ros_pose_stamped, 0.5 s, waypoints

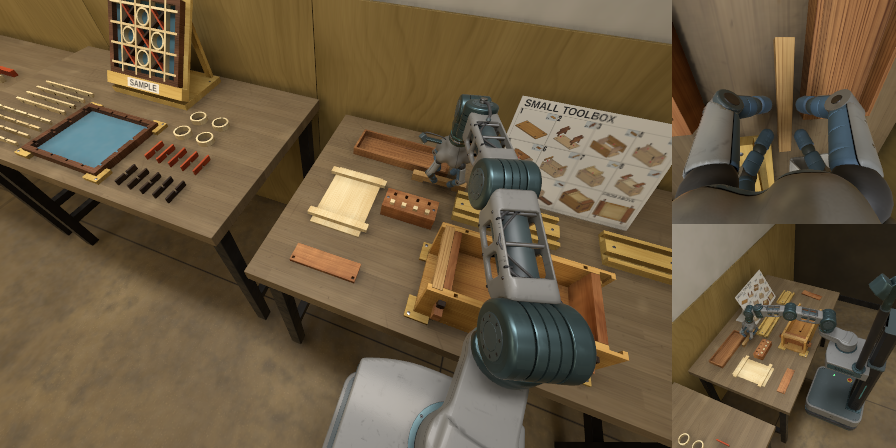R 786 125 853, 14 0 -99, 69 -71 10, 50, tips 0 -35 157, 34 0 157, 0 35 157, -34 0 157. Base. Head 22 54. Camera 8 190 1544, 54 22 -81, 37 -93 0
pose: {position: {x: 0.7861, y: 0.1247, z: 0.8530}, orientation: {x: 0.923, y: 0.378, z: 0.066, w: 0.028}}
gripper: {position: 0.0501}
thumb: {thumb_x: 0.0000, thumb_y: -0.0345, thumb_z: 0.1575}
index: {index_x: 0.0343, index_y: 0.0000, index_z: 0.1573}
middle: {middle_x: 0.0000, middle_y: 0.0346, middle_z: 0.1570}
ring: {ring_x: -0.0343, ring_y: 0.0000, ring_z: 0.1573}
base: {forward: 0.0000, left: 0.0000, turn_left: 0.000}
head: {pan: 0.383, tilt: 0.943}

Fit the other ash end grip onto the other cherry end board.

pose: {position: {x: 0.7863, y: 0.1249, z: 0.8403}, orientation: {x: 0.920, y: 0.385, z: 0.068, w: 0.029}}
gripper: {position: 0.0503}
thumb: {thumb_x: 0.0000, thumb_y: -0.0346, thumb_z: 0.1575}
index: {index_x: 0.0332, index_y: 0.0000, index_z: 0.1572}
middle: {middle_x: 0.0000, middle_y: 0.0347, middle_z: 0.1570}
ring: {ring_x: -0.0349, ring_y: 0.0000, ring_z: 0.1571}
base: {forward: 0.0001, left: 0.0000, turn_left: 0.001}
